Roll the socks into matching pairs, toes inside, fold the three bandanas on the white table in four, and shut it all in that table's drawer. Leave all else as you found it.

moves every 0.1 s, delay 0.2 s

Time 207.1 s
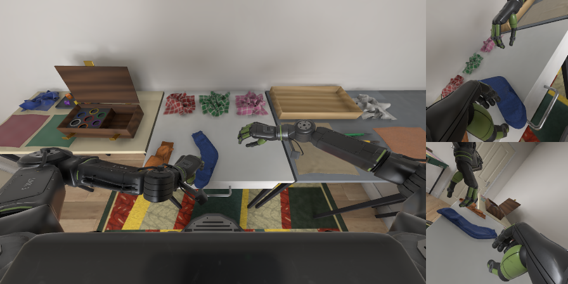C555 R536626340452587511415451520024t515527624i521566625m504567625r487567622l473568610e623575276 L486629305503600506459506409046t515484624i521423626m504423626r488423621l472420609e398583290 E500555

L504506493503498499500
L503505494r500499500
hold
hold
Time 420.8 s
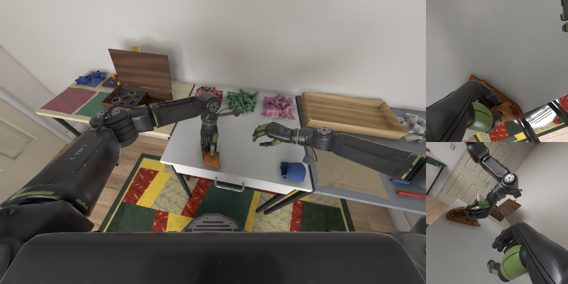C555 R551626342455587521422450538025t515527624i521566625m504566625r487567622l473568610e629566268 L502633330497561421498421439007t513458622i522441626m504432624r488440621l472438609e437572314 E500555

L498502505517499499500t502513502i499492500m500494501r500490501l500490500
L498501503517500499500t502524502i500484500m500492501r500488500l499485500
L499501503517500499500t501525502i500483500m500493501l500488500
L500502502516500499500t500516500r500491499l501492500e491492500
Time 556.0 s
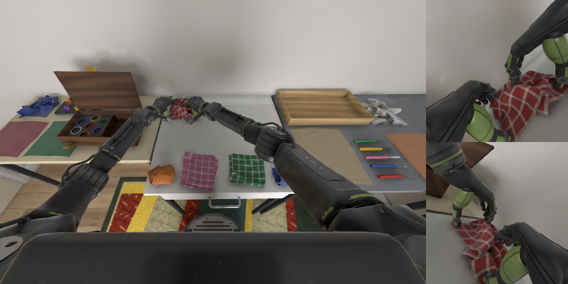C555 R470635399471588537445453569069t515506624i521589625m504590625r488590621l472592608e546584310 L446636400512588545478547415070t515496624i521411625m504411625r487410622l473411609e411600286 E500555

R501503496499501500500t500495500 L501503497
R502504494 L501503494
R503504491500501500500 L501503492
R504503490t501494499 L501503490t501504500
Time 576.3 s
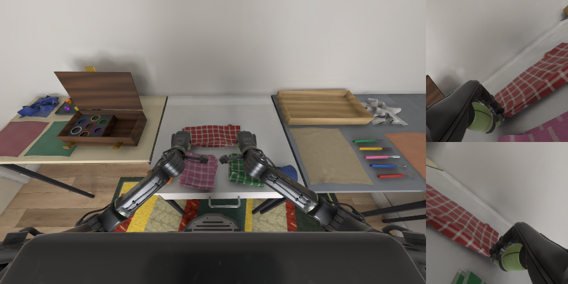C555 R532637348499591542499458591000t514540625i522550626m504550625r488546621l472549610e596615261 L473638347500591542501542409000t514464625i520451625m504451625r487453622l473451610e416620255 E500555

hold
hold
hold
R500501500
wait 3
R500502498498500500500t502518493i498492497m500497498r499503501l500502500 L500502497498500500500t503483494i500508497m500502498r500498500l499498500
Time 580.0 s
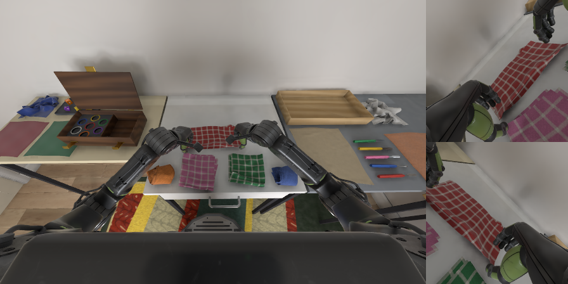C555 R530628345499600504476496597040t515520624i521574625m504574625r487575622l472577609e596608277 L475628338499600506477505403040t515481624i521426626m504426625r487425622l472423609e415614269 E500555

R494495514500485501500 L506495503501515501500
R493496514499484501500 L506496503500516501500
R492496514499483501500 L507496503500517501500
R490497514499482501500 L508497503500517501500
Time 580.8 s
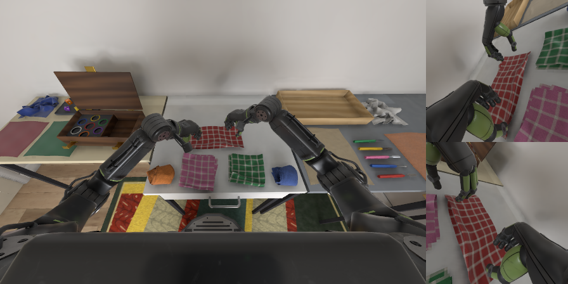C555 R524624357498600499433499574040t515520624i521574625m504574625r487575622l472577609e595599289 L481624341497600508434504425040t515481624i521426626m504426625r487425622l472423609e410608276 E500555

R487502512499482500500 L512502504502518501500
R486503511499482500500 L513503504502518501500
R485504510500483501500 L514504504502517501500
R484505509500484501500 L514504504502516500500
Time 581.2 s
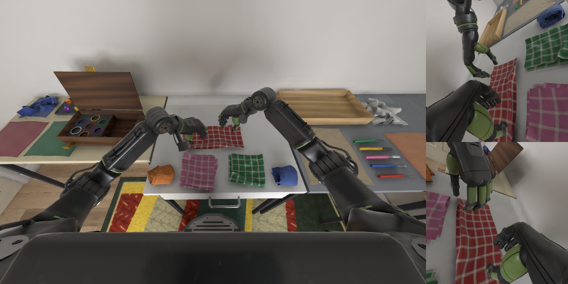C555 R518625362498600497415500553040t515520624i521574625m504574625r487575622l472577609e589595296 L486625343498599510416503446040t515481624i521426626m504426625r487425622l472423609e411604281 E500555

R484505509500484500500 L514506503501516500500
R485505508499485500500 L513506504501514501500
R485506507499486500500 L513506504502513501500
R486506506500488500500 L513506503502512501500
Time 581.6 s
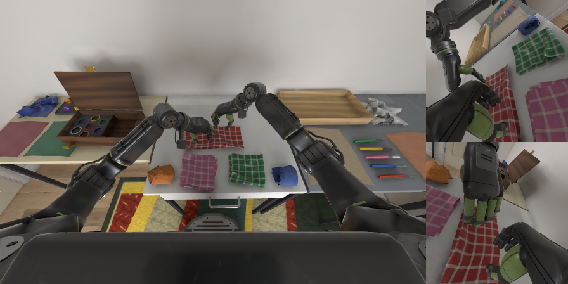C555 R511627366498600495405500531040t515520624i521574625m504574625r487575622l472577609e580592302 L492627345499599512405503468040t515481624i521426626m504426625r487425622l472423609e414603286 E500555

R487505505500489500500 L512506503501512501500
R488505504500489500500 L512506503501511500500
R488506504500490500500 L511506503501510500500
R488506504500491500500 L511506502501509501500
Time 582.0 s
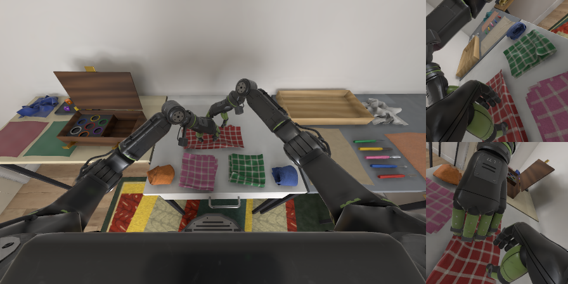C555 R505629369499600494401500513040t515520624i521574625m504574625r487575622l472577609e570588307 L497629347500599514401502486040t515481624i521426626m504426625r487425622l472423609e419601290 E500555

R489506503500492500500 L510505502501508501500
R493503501500494500500 L507503501501505500500
hold
L500501499
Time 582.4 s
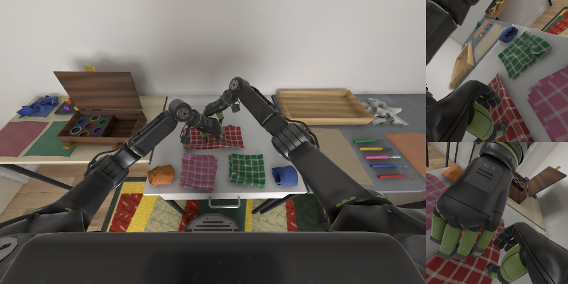C555 R500631371500600493400500500040t515520624i521574625m504574625r487575622l472577609e560583311 L502631348501599516400502499040t515481624i521426626m504426625r487425622l472423609e423600293 E500555

hold
hold
hold
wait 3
R499507497500501501500 L501507499500501501500
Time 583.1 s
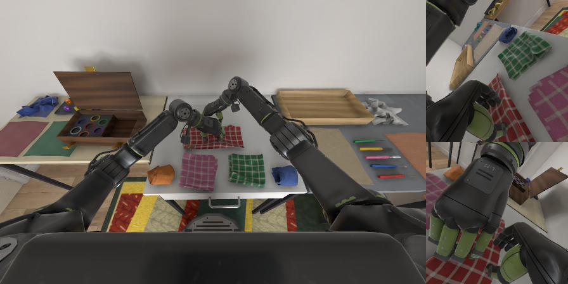C555 R500631371500600493400500499040t515520624i521574625m504574625r487575622l472577609e558582311 L502631348502599516400502499040t515481624i521426626m504426625r487425622l472423609e423600293 E500555

R498513497 L501514499
R498515498 L501516498
R498514498 L500515498
R499512498 L500513499
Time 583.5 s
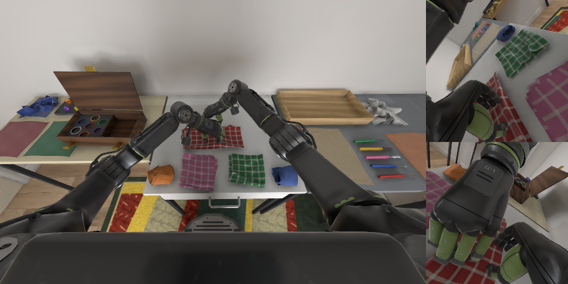C555 R500635370499600493400499500040t515520624i521574625m504574625r487575622l472577609e558584311 L502635348501599516400501500040t515481624i521426626m504426625r487425622l472423609e424601293 E500555

R500509498 L501509499
L501505499
hold
hold
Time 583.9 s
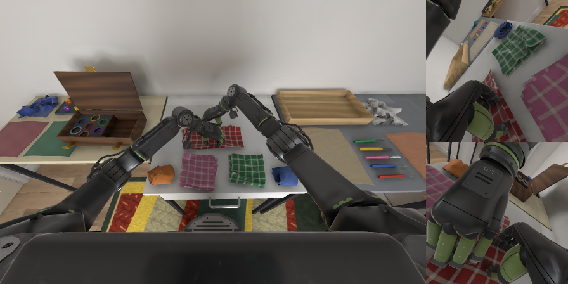C555 R499639370500600493400500500040t515520624i521574625m504574625r487575622l472577609e556585310 L502640348501599516400501500040t515481624i521426626m504426625r487425622l472423609e425603292 E500555

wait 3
R500502499 L500502500
R500504499 L500503500
R500504499 L501503499
R501505499 L500504499
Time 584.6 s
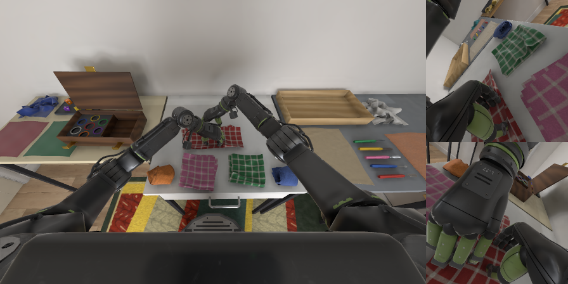C555 R499639370499600493400499500040t515520624i521574625m504574625r487575622l472577609e556585310 L502640348501599516400501500040t515481624i521426626m504426625r487425622l472423609e424603291 E500555

R501505499
R501505498500500500500m500501501 L500504500i500499500
hold
hold
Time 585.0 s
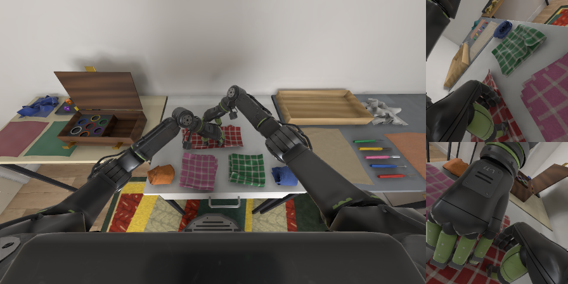C555 R499640371499600493400499500040t515519624i521574625m504574625r487575622l472577609e555585310 L502640349502599516400502500040t515481624i521426625m504426625r487425622l472423609e425603292 E500555

Li500498500
Rm500502501
Ri500499500m500501501r500498500l500499500 Lt500499500i500499500m500502500r500501500l500502500
Rt500505500i500495500m500496501r500494500l500495500 Lt500495500i500504500m500505500r500505500l500506500
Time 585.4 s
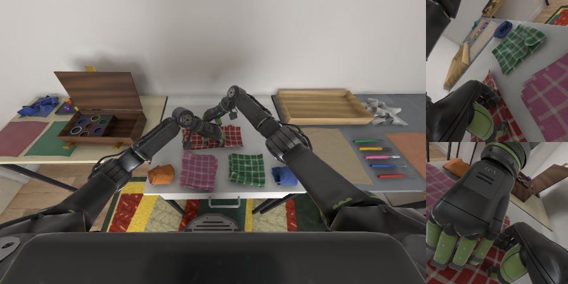C555 R499640371499600494400499500040t515519624i521574625m504574625r487575622l472577609e555585310 L502640349502599516400502500040t515481624i521426625m504426625r487425622l472423609e425603292 E500555

L499504499500500500500m500505500
Ri500495500m500496500r500494500l500495500 Lt500495500m500505500r500505500l500505500
Rt500504500i500495500m500495500r500494500l500495500 L499505499t500496500i500504500m500505500r500505500l500505500
Ri500495500r500494500l500495500 Lt500496500m500505500r500505500l500505500
Rt500504500i500495500m500496500r500494500l500495500 Lt500495500i500504501m500505500r500505500l500505500
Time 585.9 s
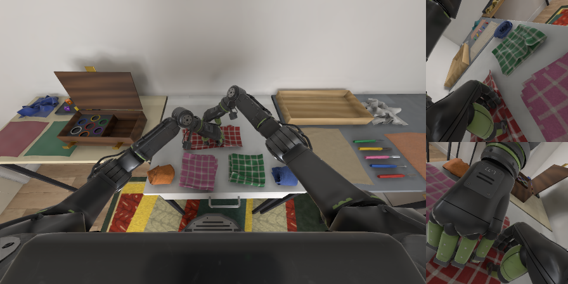C555 R499640371499600494400499499032t515523624i521569625m504570625r487569622l472572609e555585310 L502640349502599516400502500032t515477624i521429625m504431625r487430622l472429609e425603292 E500555

Rt500504500i500495500m500496500r500494500l500495500 Lt500495500m500505500r500505500l500505500
Rt500504500i500495500m500496501r500494500l500495500 Lt501494500i500504500m500505500r500505500l500505500
Rt500505500i500495500m500496501r500494500l500495500 L499505499t500495500i500506500m500506500r500505500l500505500
Rt500505500i500495500m500496501r500494500l500495500 Lt500495500i500506500m500506500r500505500l501505500
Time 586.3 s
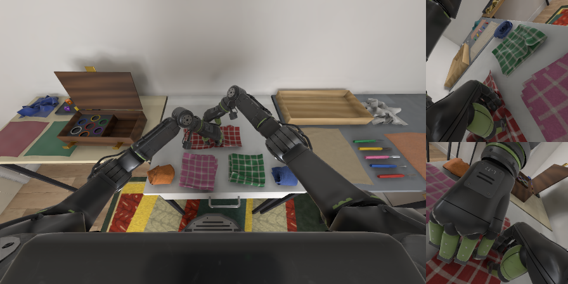C555 R499640371499600494400499500024t515525624i521563625m504565625r487562622l472566609e555585311 L502640349502599516400502500023t515473625i521433626m504437626r487436622l472435609e425603292 E500555

Rt500505500i500495500m500496500r500494500l500495500 Lt500495500i500506500m500506500r500505500l501505500
Rt499505500i500494500m500496500r500494500l500495500 Lt500495500i501506500m500506500r500505500l500505500
Rt499505500i500494500m500496501r500494499l500495500 Lt500494500i501506500m500506500r500505500l500505500
Rt499506500i500494500m500496501r500494499l501495500 Lt500494500i500506500m500506500r500505500l500505500
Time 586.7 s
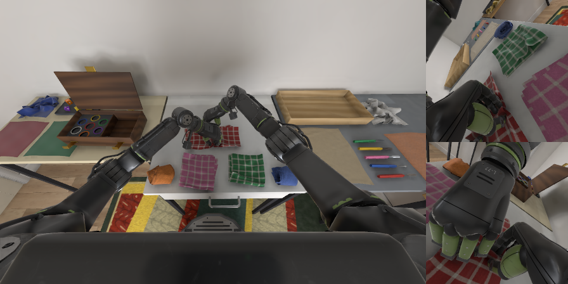C555 R499640371499600494400499499013t516530624i521557626m504559625r487554622l472559609e555585310 L502640349503599516400503500012t515468625i520438626m504444626r487442622l473441609e425603292 E500555

Rt500502499i500492498m500495500l501495500 Lt500494499i500507499m500506499r500506500l500505500
Rm500495500l500495500 Lt500493499i500507499r500506500l500505500
Rt500502499i500495499m500494500l500496500 L499505498t501493500i500508499
Rm500495500l500497500 L499505498t501494498i500504498
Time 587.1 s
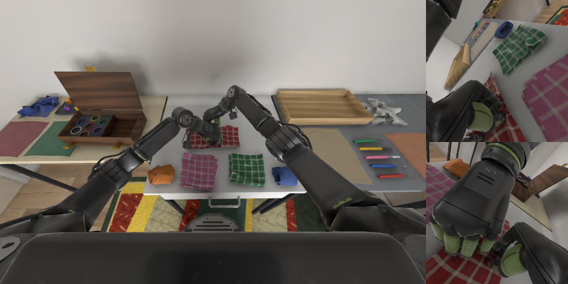C555 R499640371499600494400499499009t515530625i521553627m504554626r487548621l472553609e555585311 L502640349503599516400503500002t514463625i521443626m504450627r487448622l472448609e425603292 E500555

R502505499t500505499i500498499m499500500 Lt502486495i499508497m500506497
Rt500512497i499494497m500500499 Lt503479492i499512495m501508496
Rt500518495i499490496m500498498 Lt503478492m501508496
Rt501521494i499489496
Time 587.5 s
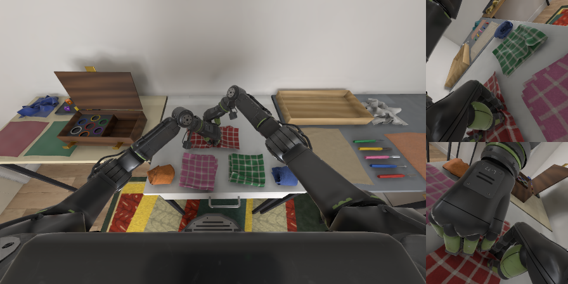C555 R499640371499600494400499499006t516529625i521550626m504549625r487547621l472549609e555585310 L502640349502599516400502500000t514462625i521446626m504450627r487453622l472451609e425603292 E500555

Rm500497499
Ri498490496
Rt501518494i497489495m501496499
hold
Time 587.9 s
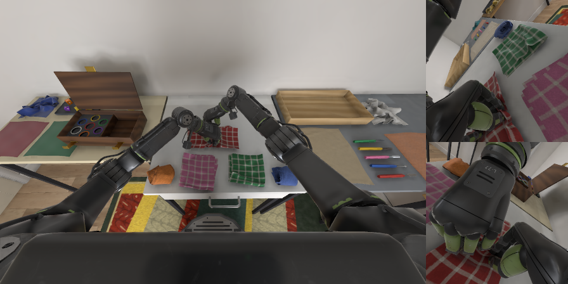C555 R499640371499600493400499500000t516534624i522548625m504549624r487547621l472549609e555585310 L502640349502599516400502500000t514462625i522447626m504450627r487453622l472451609e425603292 E500555

R501502498499500499500 L500503498499500502500
R501499499 L500500498498500503500
R501495499t501518494 L500496498
R501491499 L501492498
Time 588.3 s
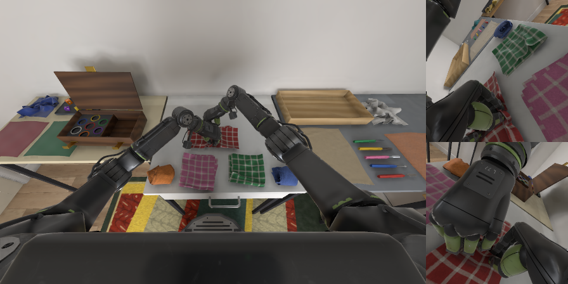C555 R499640370500600493400500499000t516534624i519549625m505548625r487547621l472549609e555585310 L502640349501599516400501500000t514462625i522447626m504450627r487453622l472451609e425603292 E500555

R501486499m500496498 L501487498
R500483499 L500484498
R501481499 L500481499
R501481499 L500481499
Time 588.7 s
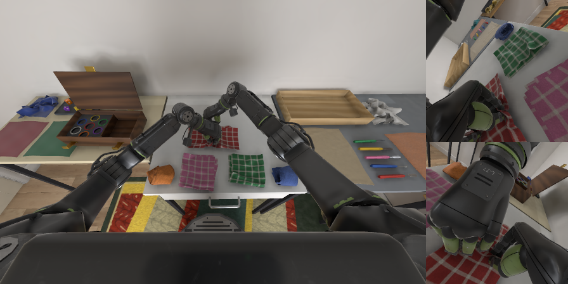C555 R499635370500600493400500499000t515534624i519549625m504548625r487547621l472549609e556584310 L502635348500599515400500500000t514461625i522447626m504450627r487453622l472451609e425601293 E500555

R500482499 L501482499
R500485499 L501486499
R500492499 L501492499
hold
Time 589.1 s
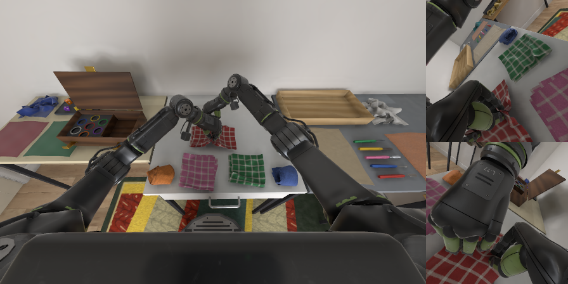C555 R499627370500600493400500500000t515534624i519549625m504548625r487547621l472549609e559583311 L502627348500599515400500500000t514461625i522447626m504450627r487453622l472451609e424599295 E500555

hold
L500501499
R501498499 L500499499
R501492499 L500492498501499500500
R501485498 L501486498
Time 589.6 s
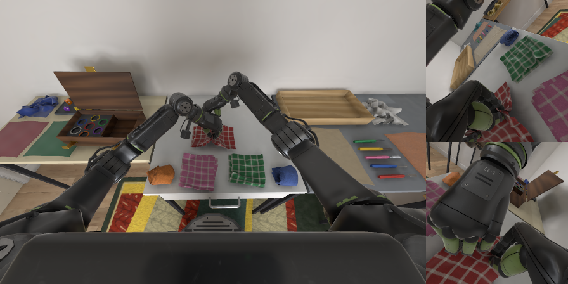C555 R499626370500600492400500500000t515534624i519549625m504548625r487547621l472549609e559582311 L502626348500599515400500500000t514461625i522447626m504450627r487453622l472451609e424598296 E500555

R502482498501499500500 L501483498
R504481499 L502481498
R505481499 L503480498
R506479498 L506479498
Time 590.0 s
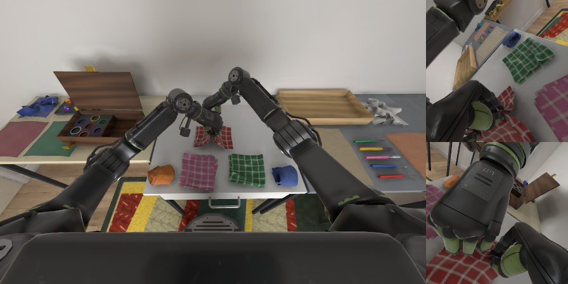C555 R500621370500600493400500499000t515534624i519549625m504548625r487547621l472549609e560581312 L502621348500599516400500499000t514461625i522447626m504450627r487453622l472451609e424596297 E500555

R510477498 L509477498
R515475498 L513476498
R520476498 L518477498
R524479498 L522480498
